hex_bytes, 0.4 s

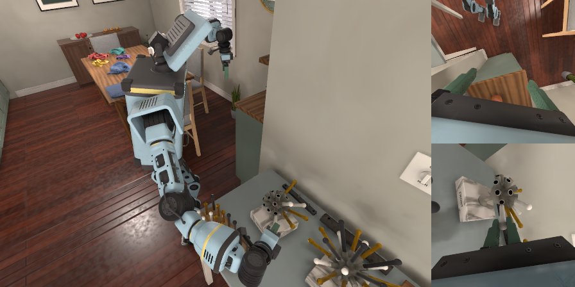R 168 755 413, 51 38 77, 34 -91 23, 16. L 29 525 1298, 0 100 0, -8 0 100, 110. Base. Camera 1742, -4 64 77, 100 6 0

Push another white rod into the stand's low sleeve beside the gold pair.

81E81B83B81B7F77FBFEE800800800800800800000800800800
